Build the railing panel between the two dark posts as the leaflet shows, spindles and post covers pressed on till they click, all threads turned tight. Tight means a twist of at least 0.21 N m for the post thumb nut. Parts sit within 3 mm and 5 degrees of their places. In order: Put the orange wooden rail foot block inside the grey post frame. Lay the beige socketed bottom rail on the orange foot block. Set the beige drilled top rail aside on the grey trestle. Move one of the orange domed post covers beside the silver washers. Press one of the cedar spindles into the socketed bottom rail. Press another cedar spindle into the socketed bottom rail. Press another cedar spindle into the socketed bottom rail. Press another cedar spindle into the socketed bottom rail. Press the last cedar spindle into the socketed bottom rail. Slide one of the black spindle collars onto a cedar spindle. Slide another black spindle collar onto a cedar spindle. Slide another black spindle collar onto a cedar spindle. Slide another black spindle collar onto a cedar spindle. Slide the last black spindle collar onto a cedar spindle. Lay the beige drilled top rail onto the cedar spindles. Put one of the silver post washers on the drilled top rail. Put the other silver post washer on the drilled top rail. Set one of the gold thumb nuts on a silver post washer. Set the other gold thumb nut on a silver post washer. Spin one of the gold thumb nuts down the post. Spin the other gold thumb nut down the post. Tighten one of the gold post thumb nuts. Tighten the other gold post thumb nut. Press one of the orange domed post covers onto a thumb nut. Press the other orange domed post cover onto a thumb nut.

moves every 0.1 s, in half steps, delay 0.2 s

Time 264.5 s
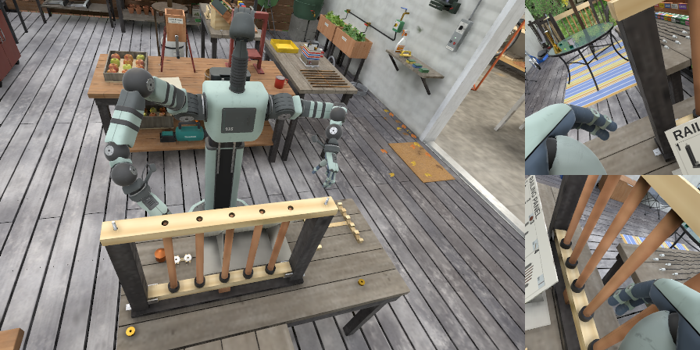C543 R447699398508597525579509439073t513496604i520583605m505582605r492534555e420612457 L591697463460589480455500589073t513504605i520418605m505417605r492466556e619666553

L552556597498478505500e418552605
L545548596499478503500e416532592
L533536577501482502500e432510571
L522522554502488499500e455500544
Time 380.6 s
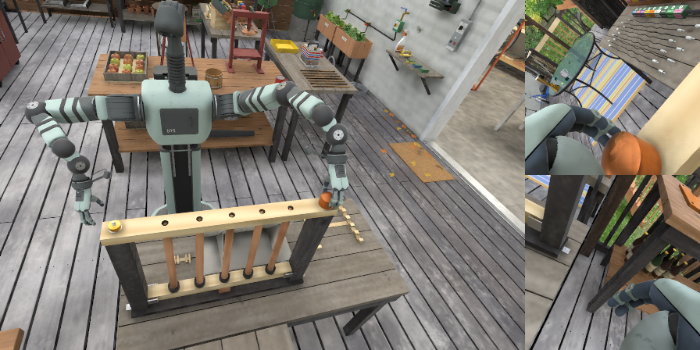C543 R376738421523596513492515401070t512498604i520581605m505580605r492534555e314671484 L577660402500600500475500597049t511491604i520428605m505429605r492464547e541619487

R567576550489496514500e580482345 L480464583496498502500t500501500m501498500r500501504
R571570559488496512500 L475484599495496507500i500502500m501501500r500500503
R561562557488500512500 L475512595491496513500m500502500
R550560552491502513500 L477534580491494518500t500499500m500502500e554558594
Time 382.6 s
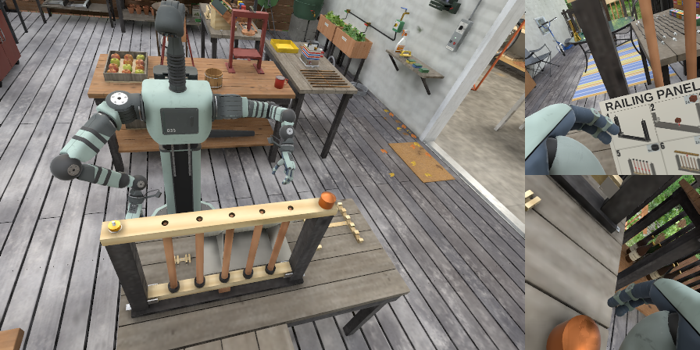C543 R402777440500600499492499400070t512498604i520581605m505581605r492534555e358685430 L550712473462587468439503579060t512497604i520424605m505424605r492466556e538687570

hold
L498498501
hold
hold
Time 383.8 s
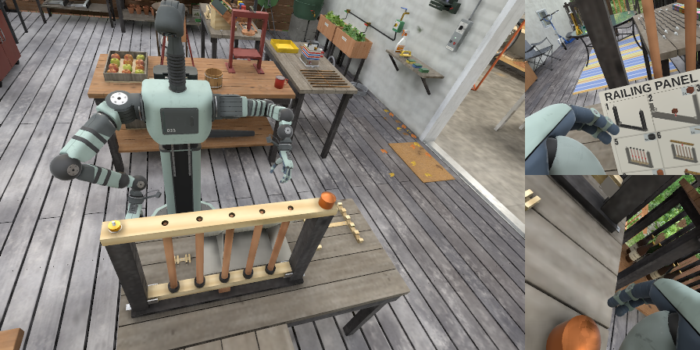C543 R402777440500600500492500400070t512498604i520581605m505581605r492534555e358685430 L549714477461587469437500577060t512497604i520424605m505424605r492466556e534686574

R498518501t500509500i500492500m500491500
R498532501t500511500i500490500m500489500
R498540501t500511500i500489500m500489500
R498536501500498500500t500503500i500499500m500499500
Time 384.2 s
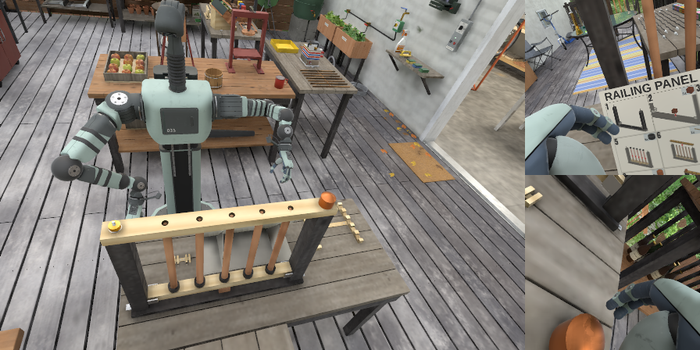C543 R402779439500600500492500400060t512503604i520576605m505576605r492534555e358686430 L549714477461587469437500577060t512497604i520424605m505424605r492466556e534686574

R500524500t500508500i500497500m500497500r500500499
R498514501t501515499i500494500m500495499r500500497
Rt501518497i499491499m500492498
hold
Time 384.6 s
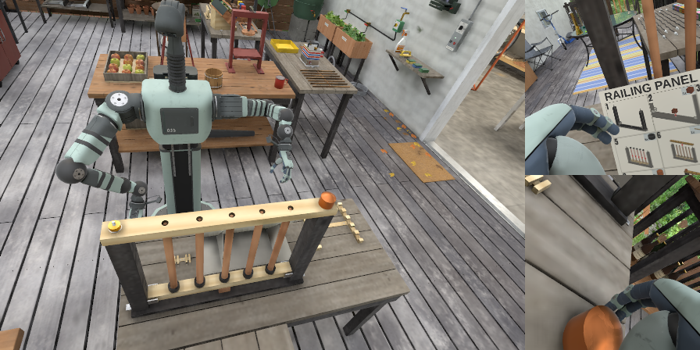C543 R403786439500600500493500400045t512511605i520570605m505569605r492534555e360691432 L549714477461587469437500577060t512497604i520424605m505424605r492466556e534686574

Rt502517497i499490499m500491498r500500498
Rr500500498
Rr500500498
R498500501
Rr500500498
R498498501
R498490501
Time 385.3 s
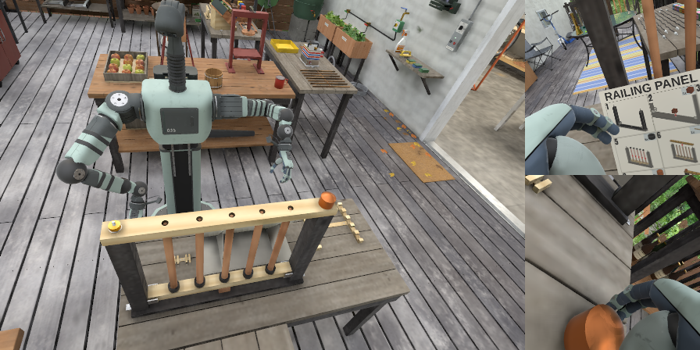C543 R402786439500600500493500400042t512513604i520568605m505567605r492534551e360691432 L549714477461587468437500577060t512497604i520424605m505424605r492466556e534686574

R497476499r500501498
R497450495501498497500
R499426489502492495500
R503408474502486490500
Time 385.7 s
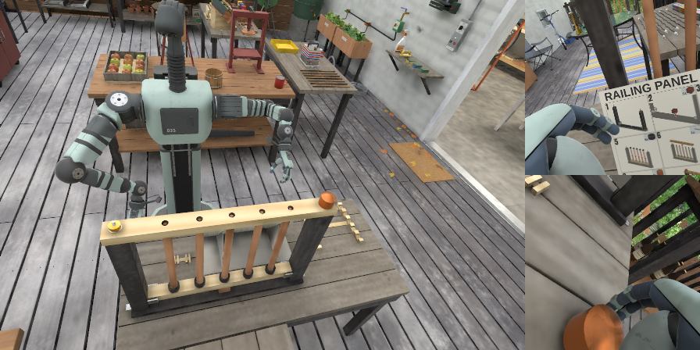C543 R402785439500600500493500400042t513513604i520568605m505567605r492534549e359689431 L549714477461587469437500577060t512497604i520424605m505424605r492466556e534686574

R504400458502480486500m500492499r499501499e450384498
R506398444501478484500e417388527
R509402436499478485500e417398545 Le500500500
R511402430498480487500e444404541
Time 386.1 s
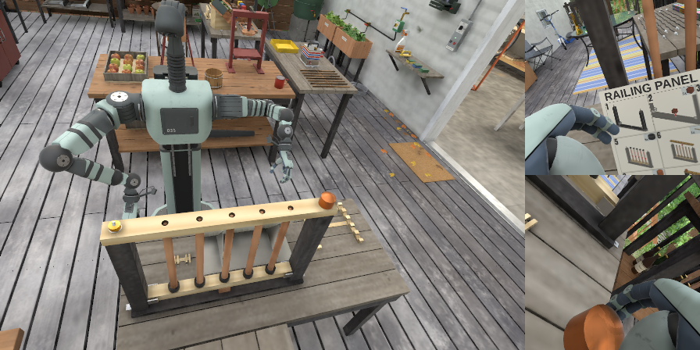C543 R403769435505600501501501400042t513513604i520568605m505567605r492535547e352671428 L549714477461587469437500577060t512497604i520424605m505424605r492466556e534686574

R514402429498484492500e476406527
R516400428497486495500e498410519
R518398431497488499500e509408518
R519396438498490501500
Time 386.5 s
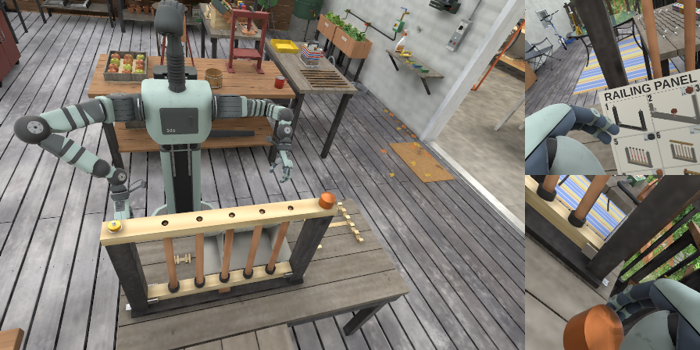C543 R405748421514599502516500401042t513513604i520568605m505567605r491536547e340650436 L548714477461587468437500577060t512497604i520424605m505424605r492466556e534686574

R518392442499492503500
R518388449500494504500
R517388454500494504500
R517386458501496506500
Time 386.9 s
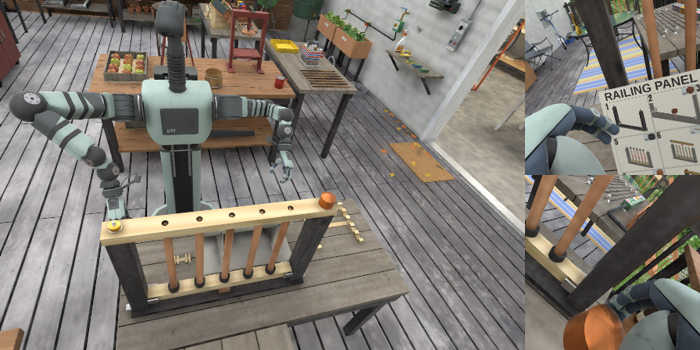C543 R409724405515599502524498403042t513513604i520568605m505567605r491536547e342632441 L549714477461587469437500577060t512497604i520424605m505424605r492466556e534686574

R517384463501496506500e525438528
R518382469499498507500e523444529
R518380473499498507500
R516380474499498507500
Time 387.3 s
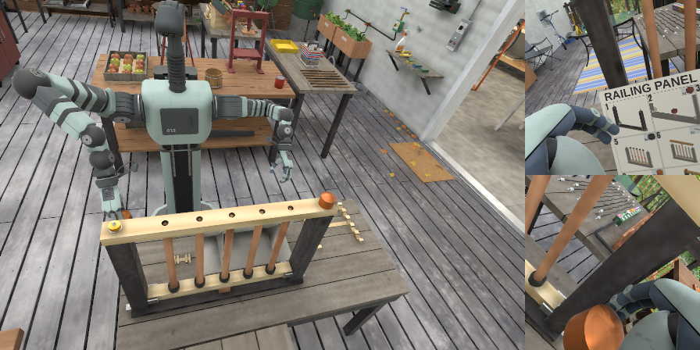C543 R412703397511599503527500404042t513513604i520568605m505567605r491536547e347617447 L548714477461587469437500577060t512497604i520424605m505424605r492466556e534686574

R516380474498500505500
R516382474498500505500
R517384467498500505500
R521394456496500506500
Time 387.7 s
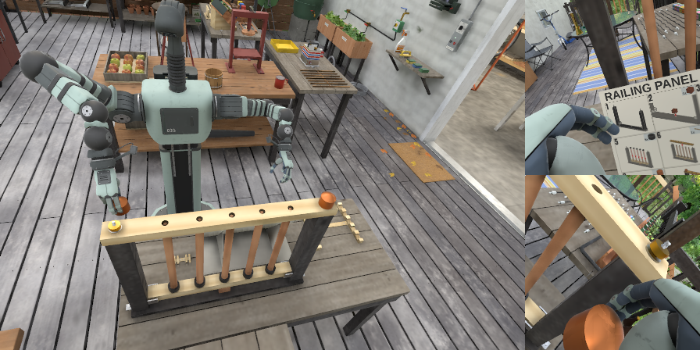C543 R416678391506600502528501404042t513513604i520568605m505567605r491536547e354606453 L549714477461587468437500577060t512497604i520424605m505424605r492466556e534686574

R524410444496502506500
R524440430498502505500t500517497
R522468422497502504500
R516494423
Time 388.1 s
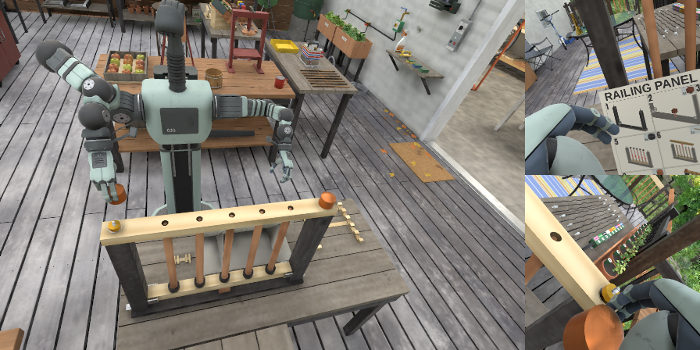C543 R421653382501600500527500404042t513513604i520568605m505567605r491536547e366599456 L549714477461587468437500577060t512497604i520424605m505424605r492466556e534686574

R512508434498500501500
R506512453
R504508471
R500504487
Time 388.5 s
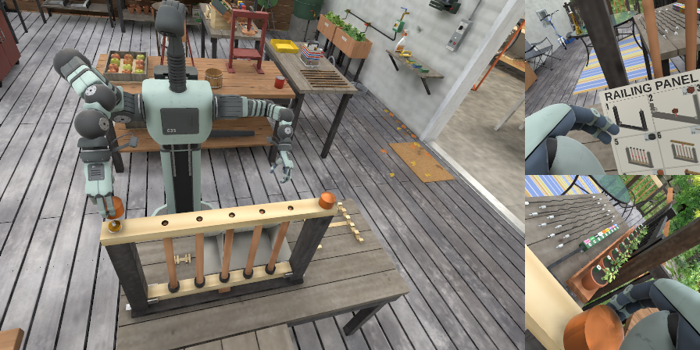C543 R426650366499600500526500404042t512513604i520568605m505567605r491536547e380601448 L549714477461587469437500577060t512497604i520424605m505424605r492466556e534686574

hold
hold
hold
hold
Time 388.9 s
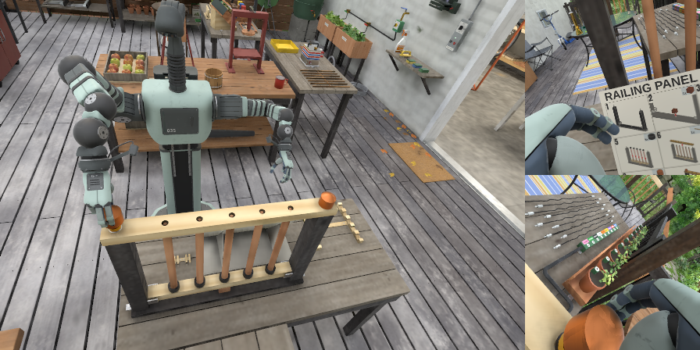C543 R427652362499600500527500404042t512513604i520568605m505567605r491536547e383603445 L549714477461587468437500577060t512497604i520424605m505424605r492466556e534686574

hold
R496498502
R495498503
hold
R496498502
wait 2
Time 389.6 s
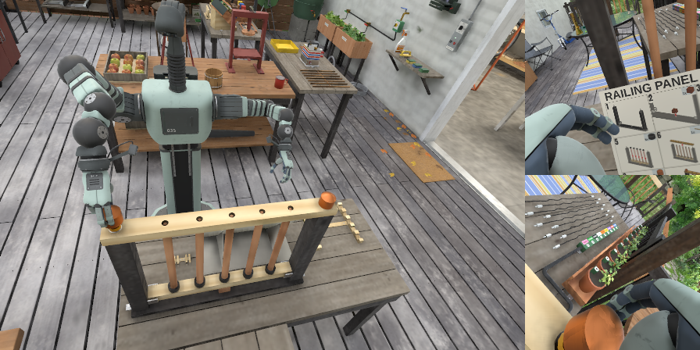C543 R427652362499600500527500404042t512513604i520568605m505567605r491536547e383603445 L549714477461587468437500577060t512497604i520424605m505424605r492466556e534686574

R497504504
R497508504
R495510503
R495512503
R497512504
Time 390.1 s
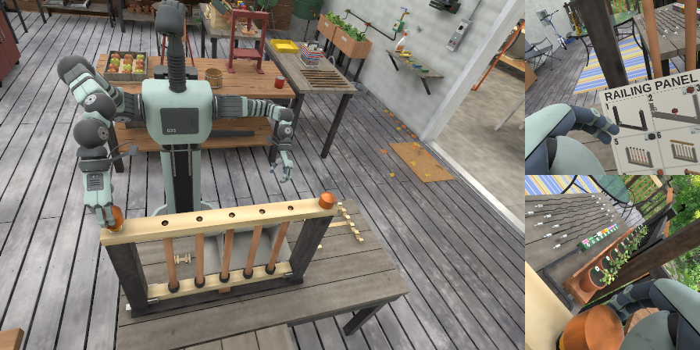C543 R427653362499600500527500404042t512513604i520568605m505567605r491536547e382604445 L549714477461587468437500577060t512497604i520424605m505424605r492466556e534686574

R497510504
R496510502t502517497
R496510502
R496510502
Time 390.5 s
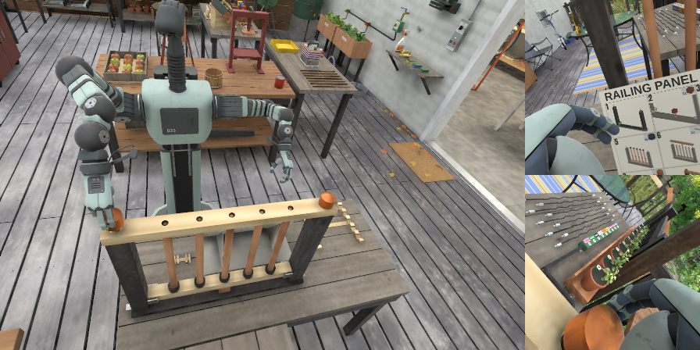C543 R427655362499600500527500404042t512513604i520568605m505567605r491536547e381604445 L549714477461587469437500577060t512497604i520424605m505424605r492466556e534686574

R496510502
R496510502
R496512502
R496512502
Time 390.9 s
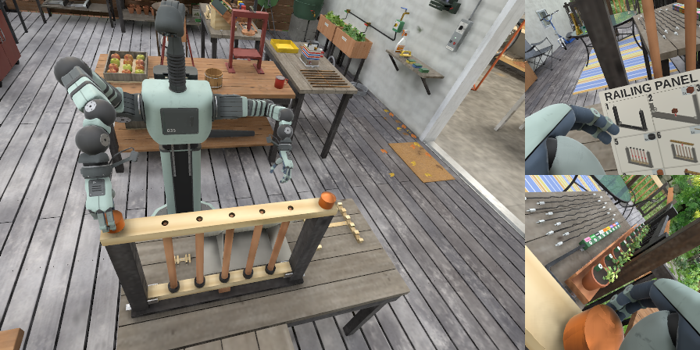C543 R427658362499600500527500404042t513513604i520568605m505567605r491536547e380605444 L549714477461587468437500577060t512497604i520424605m505424605r492466556e534686574

R499510503
R499510503
hold
R496502502
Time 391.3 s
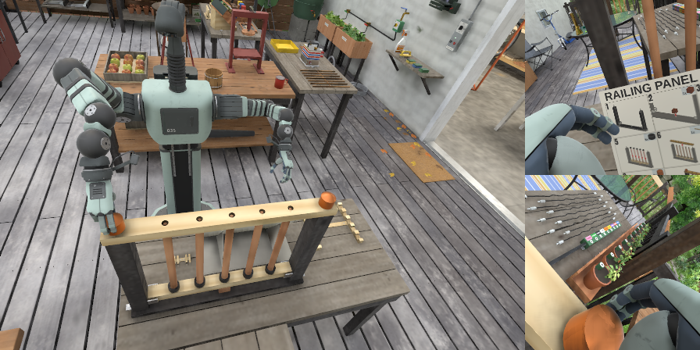C543 R426660362499600500527500404042t513513604i520568605m505567605r491536547e380605443 L549714477461587468437500577060t512497604i520424605m505424605r492466556e534686574

R496498502
hold
hold
hold
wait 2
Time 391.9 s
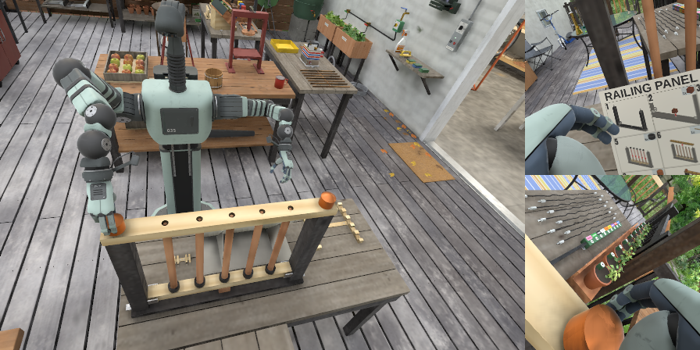C543 R427660362499600500527500404042t513513604i520568605m505567605r491536547e380605443 L549714477461587468437500577060t512497604i520424605m505424605r492466556e534686574

R496504502t502528492i498485497m500486496r500500501
R496510502t504541484i498478495m500480493
R496516502t504542483i498477495m500479493
R498520501t505542483i498476495m500478493
R498524501r500500499
R497528499
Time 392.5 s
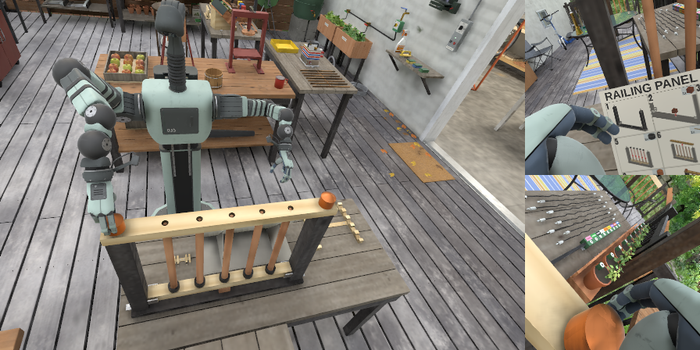C543 R427661362499600499527499404041t512514604i520568605m505567605r491536547e379605443 L549714477461587468437500577060t512497604i520424605m505424605r492466556e534686574

hold
hold
R498524501t502523494i499488498m499488497
R498522501t500499500i500499500m500499500
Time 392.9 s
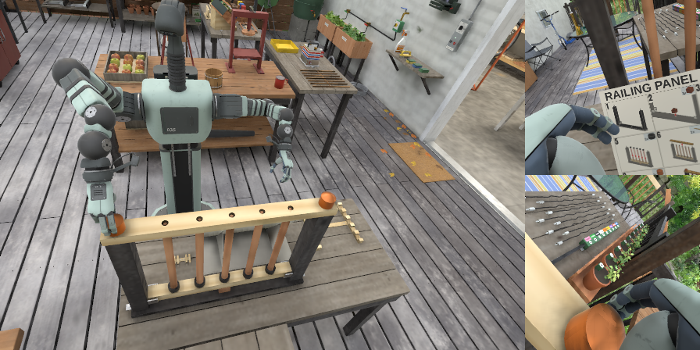C543 R426661362500600498526498404040t512514604i520568605m506567605r491536547e379606443 L549714478461586468437500577060t512497604i520424605m505424605r492466556e534686574

R498518501i500501500m500501500
R496512502
R496494502t501500500i500501500
R495480504m500501500
R496466506t501497500i500505500m500505500r500500501
